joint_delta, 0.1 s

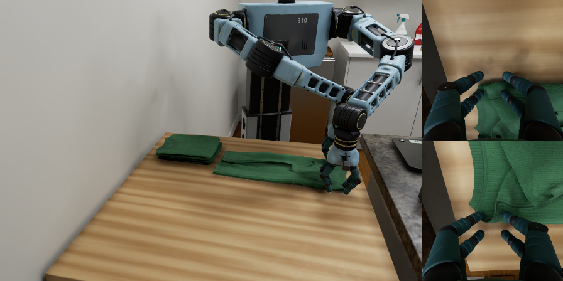R joints 78 -13 -116 76 -97 65 26, 340 124 873, 0 0 -100, -39 -92 0, 31, tips 19 -24 131, 19 23 131, -19 23 131, -19 -23 131. L joints 78 11 -110 67 -93 65 -55, 505 45 874, 0 0 -100, -40 -92 0, 30, tips 18 24 131, 19 -22 131, -19 -23 131, -19 23 131. Torso joints 807. Base. Camera 1285 -434 1425, -90 11 -43, 13 99 -2

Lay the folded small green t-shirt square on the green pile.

R499498502496503502496501t500500500i500501500m500501500r500499500 L501503500504498497504502t500501500i500498500m500499500r500501500 B500500500
